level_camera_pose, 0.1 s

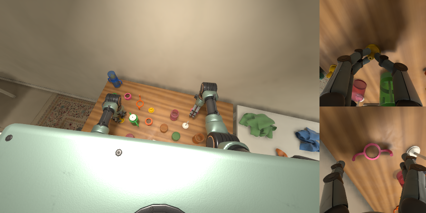R 262 797 367, 0 100 0, -53 0 -85, 126, tips 0 -76 145, 12 74 147, -12 74 147. L -282 841 298, -10 99 -11, 67 15 73, 7, tips 0 12 146, 12 -12 147, -12 -13 148. Base. Camera 874, 0 91 42, 100 0 0
R566699342500600500447500415126t500500500i500500500m500500500 L430710325490599489567515573007t500500500i500500500m500500500 B500500500

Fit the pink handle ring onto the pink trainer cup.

R565699342 L429711325490599489567515573000t500496498i500505499m500505498
